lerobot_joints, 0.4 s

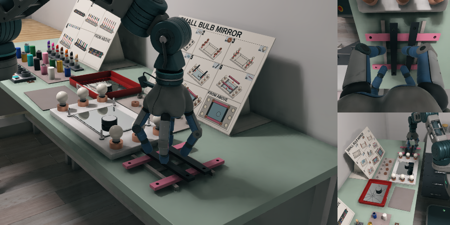R joints -9 69 48 75 0 57 -15, 465 -388 61, 0 0 -100, 71 -70 0, 63, tips 0 -41 158, 40 0 157, 0 41 157, -41 0 157. Torso joints 589. Camera -69 -1047 501, 58 72 -38, 79 -62 4
{"j1.pos": -9.0, "j2.pos": 68.8, "j3.pos": 48.2, "j4.pos": 74.8, "j5.pos": 0.0, "j6.pos": 57.2, "j7.pos": -15.3, "grip.pos": 39, "thumb_x.pos": 0.0, "thumb_y.pos": -41.0, "thumb_z.pos": 157.6, "index_x.pos": 40.4, "index_y.pos": 0.0, "index_z.pos": 157.3, "middle_x.pos": 0.0, "middle_y.pos": 40.8, "middle_z.pos": 157.5, "ring_x.pos": -40.8, "ring_y.pos": 0.0, "ring_z.pos": 157.1, "t1.pos": 588.6}

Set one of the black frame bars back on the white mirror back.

{"j1.pos": -8.6, "j2.pos": 68.4, "j3.pos": 51.3, "j4.pos": 75.0, "j5.pos": 0.0, "j6.pos": 53.9, "j7.pos": -15.3, "grip.pos": 31, "thumb_x.pos": 0.0, "thumb_y.pos": -34.4, "thumb_z.pos": 156.6, "index_x.pos": 33.3, "index_y.pos": 0.0, "index_z.pos": 156.3, "middle_x.pos": 0.0, "middle_y.pos": 33.6, "middle_z.pos": 156.5, "ring_x.pos": -34.2, "ring_y.pos": 0.0, "ring_z.pos": 156.0, "t1.pos": 588.6}
